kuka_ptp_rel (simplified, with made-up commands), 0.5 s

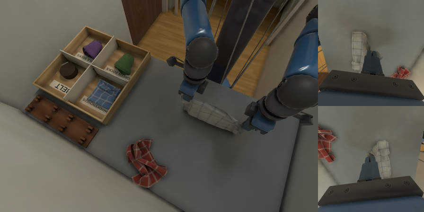R joints -29 -1 103 -2 -99 -61, 403 -46 189, 7 0 -100, -100 0 -7, 2. L joints -7 -8 110 0 -98 -84, 402 180 188, 8 0 -100, 100 0 8, 1. Torso joints 838. Base. Camera 664 9 731, -30 -22 -93, -50 86 -4

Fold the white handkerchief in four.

R: PTP_REL {A1 3.47, A2 6.52, A3 -12.21, A4 1.21, A5 4.16, A6 -3.14}
R: GRIP(0.0)
L: PTP_REL {A1 0.98, A2 7.26, A3 -12.20, A4 0.42, A5 2.94, A6 -0.88}
L: GRIP(0.0)
